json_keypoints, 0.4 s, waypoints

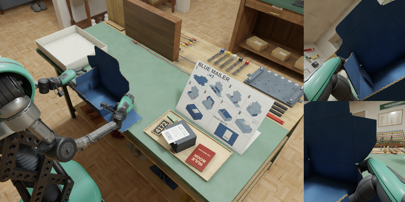R 509 -83 855, 23 76 -61, 91 6 41, 74, tips 21 -8 124, 20 85 127, 4 77 125, -13 106 121, -27 102 103. L 407 147 909, 61 8 -79, -79 -7 -61, 95, tips 8 9 122, 21 -97 126, 4 -106 125, -12 -106 122, -28 -104 102. Base. Camera -26 -940 1847, 47 53 -71, 74 -67 0
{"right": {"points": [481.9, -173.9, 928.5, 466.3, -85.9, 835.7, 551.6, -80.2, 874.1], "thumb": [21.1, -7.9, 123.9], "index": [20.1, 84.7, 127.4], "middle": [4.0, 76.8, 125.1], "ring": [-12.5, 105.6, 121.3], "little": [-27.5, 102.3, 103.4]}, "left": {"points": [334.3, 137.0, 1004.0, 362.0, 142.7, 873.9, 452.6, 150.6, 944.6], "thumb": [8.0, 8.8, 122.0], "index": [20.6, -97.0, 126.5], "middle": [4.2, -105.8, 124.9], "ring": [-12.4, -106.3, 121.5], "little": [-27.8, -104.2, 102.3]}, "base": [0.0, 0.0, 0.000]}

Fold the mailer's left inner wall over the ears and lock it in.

{"right": {"points": [480.6, -169.2, 920.0, 475.3, -82.3, 828.5, 546.1, -77.4, 863.1], "thumb": [-4.8, -1.3, 121.8], "index": [21.5, 83.7, 128.3], "middle": [4.0, 76.7, 125.1], "little": [-27.6, 103.4, 103.3]}, "left": {"points": [306.0, 132.7, 1000.4, 336.5, 138.3, 871.2, 424.8, 148.0, 942.8], "thumb": [22.0, 7.8, 123.0], "index": [22.6, -97.7, 125.6], "middle": [4.0, -105.5, 125.5], "ring": [-12.4, -106.0, 121.2], "little": [-28.0, -104.0, 102.8]}, "base": [0.1, 0.0, 0.000]}
